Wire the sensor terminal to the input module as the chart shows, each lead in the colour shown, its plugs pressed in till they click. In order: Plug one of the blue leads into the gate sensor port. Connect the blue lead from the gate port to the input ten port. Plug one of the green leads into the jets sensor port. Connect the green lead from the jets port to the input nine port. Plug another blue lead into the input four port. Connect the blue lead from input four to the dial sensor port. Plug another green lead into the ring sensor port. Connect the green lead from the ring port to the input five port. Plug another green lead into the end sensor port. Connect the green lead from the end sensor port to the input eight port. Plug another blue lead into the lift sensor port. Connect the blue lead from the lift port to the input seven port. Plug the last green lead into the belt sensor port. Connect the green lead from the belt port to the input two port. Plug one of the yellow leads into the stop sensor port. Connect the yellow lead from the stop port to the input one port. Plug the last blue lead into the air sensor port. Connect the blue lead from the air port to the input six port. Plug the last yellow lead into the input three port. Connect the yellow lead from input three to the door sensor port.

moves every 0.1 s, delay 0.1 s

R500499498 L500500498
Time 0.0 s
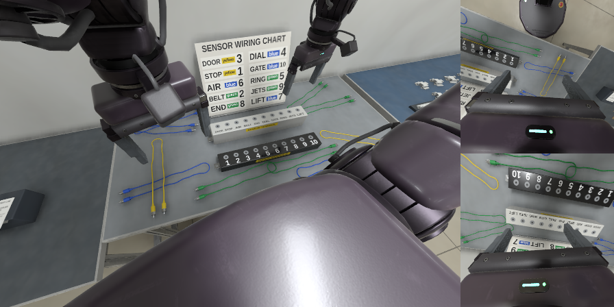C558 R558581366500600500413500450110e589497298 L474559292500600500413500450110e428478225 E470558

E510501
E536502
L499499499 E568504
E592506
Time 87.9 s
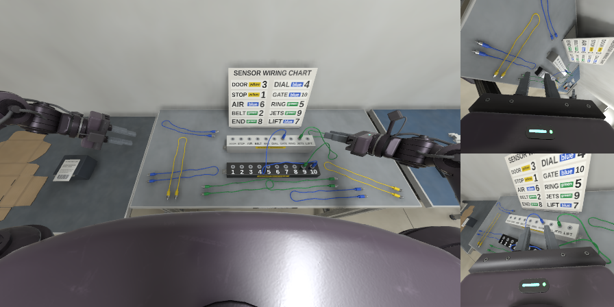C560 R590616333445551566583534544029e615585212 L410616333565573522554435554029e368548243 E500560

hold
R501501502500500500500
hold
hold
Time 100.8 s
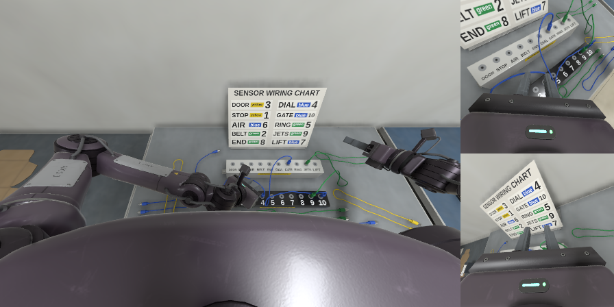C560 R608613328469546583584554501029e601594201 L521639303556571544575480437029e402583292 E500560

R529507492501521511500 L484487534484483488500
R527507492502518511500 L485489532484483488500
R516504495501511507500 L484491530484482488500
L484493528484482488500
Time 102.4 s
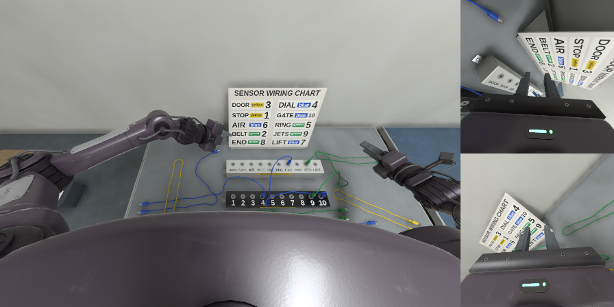C560 R620616325488541590570568478029e593599197 L497634346560571536536435567029e391581282 E500560

L487509511484483490500
L486510509483482490500
L486511507483482490500
L486513506483482491500
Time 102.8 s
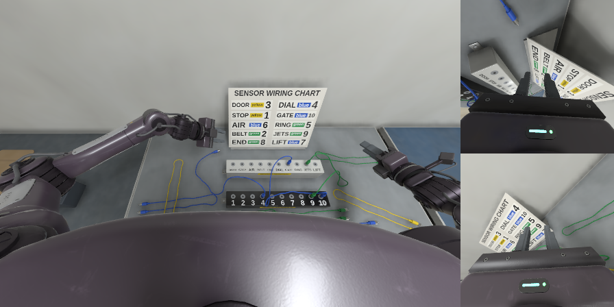C560 R620616324488542590570568478029e593599197 L492638352562571534506453588029e391583280 E500560

L487515505483483491500
L487519503483483490500
L486525501483482491500
L486530498484483492500
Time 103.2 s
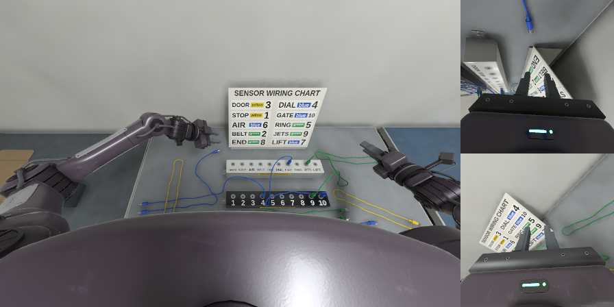C560 R620616324488542590570568478029e593599197 L485647354563571532472483594029e391588276 E500560

L489533497488488494500
L492533496494494497500e505508498
L496520497498498499500
L499506499
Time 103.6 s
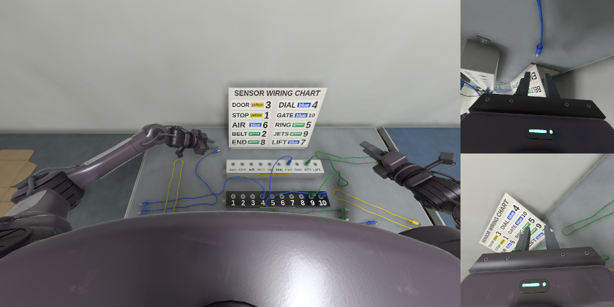C560 R620616324488541590570568478029e593599197 L481660354564571531457500590029e393591275 E500560

L500500499500500500500
hold
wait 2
R498499499
R497498499
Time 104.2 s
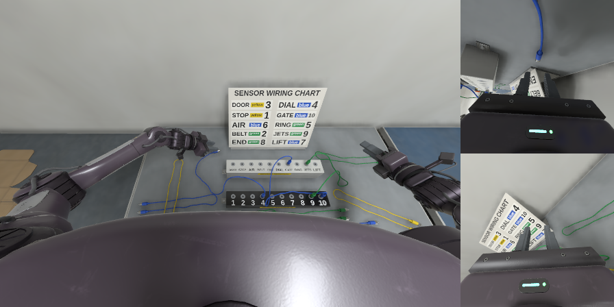C560 R620616325488541590570568478029e593599197 L481662354564571531456500590029e393591275 E500560

hold
hold
hold
L501511500500505500496
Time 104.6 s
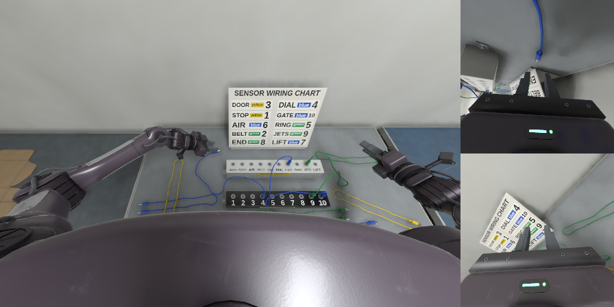C560 R619616325488541590570568478029e592599197 L481662354564571531457500590029e393591275 E500560

L502523500500509500500
R500500499 L501524500500506499500
L499520499
L499513499
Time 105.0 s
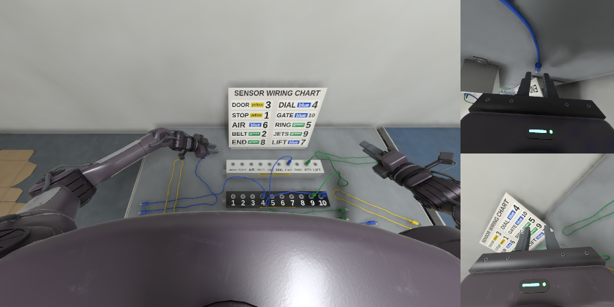C560 R619616324488542590570568478029e592599197 L482672354567570525465501593025e398594277 E500560

R499498498501501500500 L499508498
L499505498
L499503499
hold
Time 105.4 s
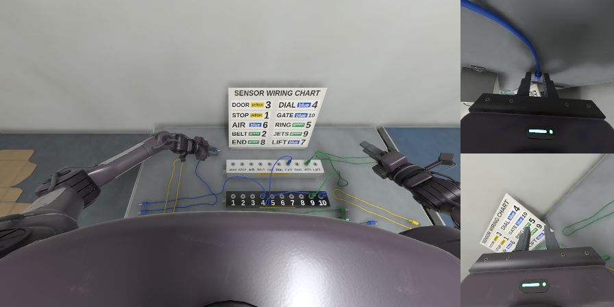C560 R620616324488541591570568478029e592599197 L482674354567570525464500593024e399595278 E500560

L500500500500500501476
R499500499
hold
R499499499
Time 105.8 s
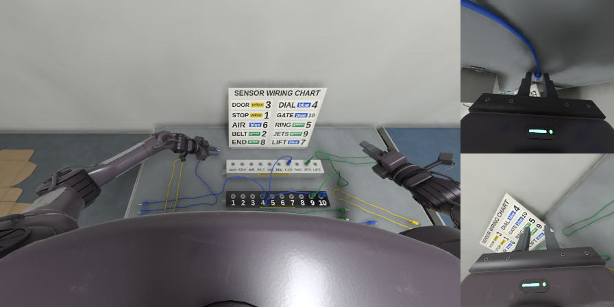C560 R619616325488541591570568478029e592599197 L482674354566571525464500593016e399595278 E500560

hold
hold
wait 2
L499484498
L498467498501501500500
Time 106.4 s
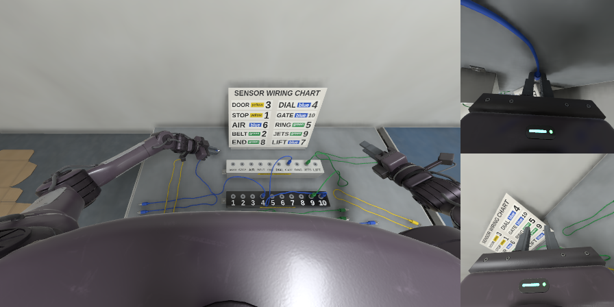C560 R619616324488541591570568478029e592599197 L482674354566571525464500593012e399595278 E500560

L497454498503502500500
L496448496504504501500
L496445494509509503500
L497447492514513506500
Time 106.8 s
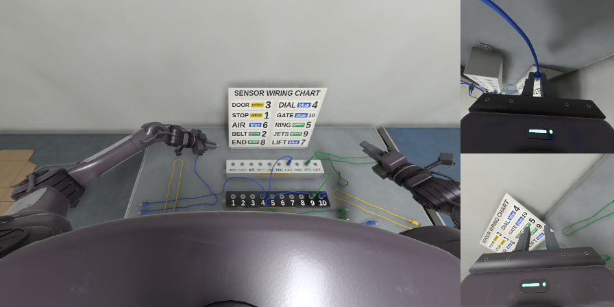C560 R619616324488541591570568478029e592599197 L481656353566571526467496594012e392589276 E500560

L500455491516515507500
L502464491517517507500
L504471492518517508500e492484502
L506476491518517508500
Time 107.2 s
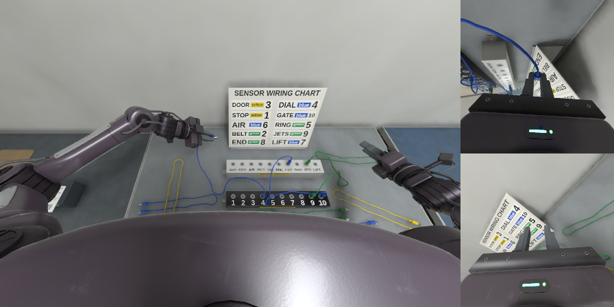C560 R619616324488541591570568478029e592599197 L481636350565571528490471595012e385580275 E500560

L508480491518517508500
L510483491517517508500
L511486491517517509500
L513487492518517509500
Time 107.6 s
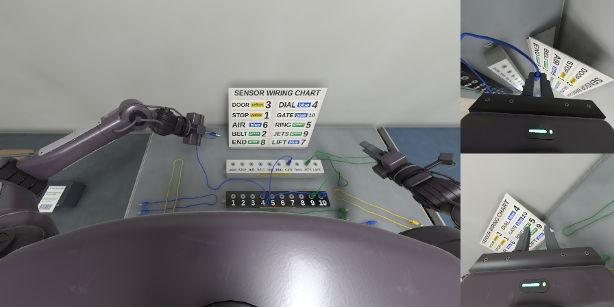C560 R619616324488541591570568478029e592599197 L485626346563571531523445580012e384575276 E500560

L515489492518517509500
L516491491517517509500
L517493491517517509500
L519494491517517509500
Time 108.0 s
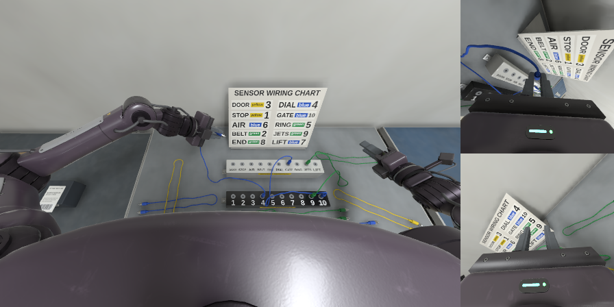C560 R619616324488541591570568478029e592599197 L491622343562571534547432557012e385574279 E500560

L520495491517516510500
L522496491517516510500
L523498492517517510500
L524500491517517510500
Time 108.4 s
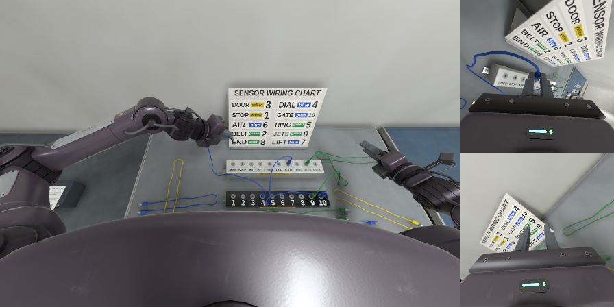C560 R619616324488541591570568478029e592599197 L500620339560571537568431523012e389575284 E500560

L526500491516517510500
L527502491516517511500
L529504492517517511500
L531505491516517511500e526500520
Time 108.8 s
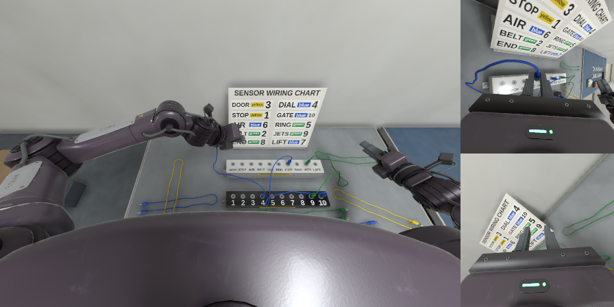C560 R619616324488541591570568478029e592599197 L514621335558571539581444482012e400577293 E500560

L532507491516516511500e529499520
L535509491516516511500
L537512491516517511500
L539515491516517511500
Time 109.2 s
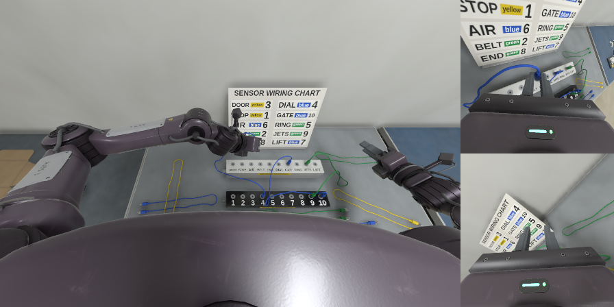C560 R619616324488541591570568478029e591599197 L529625332556571542580467450012e415577302 E500560

L541521491515516511500
L542526491514515511500
L537530492511512508500
L528532494508508505500
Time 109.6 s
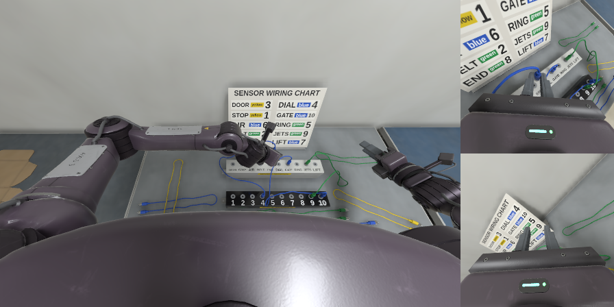C560 R619616324488541591570568478029e591599197 L548636328555571545568494427012e434578307 E500560

L516530495504504502500
L507524497
L501513498500500500500
L499504498
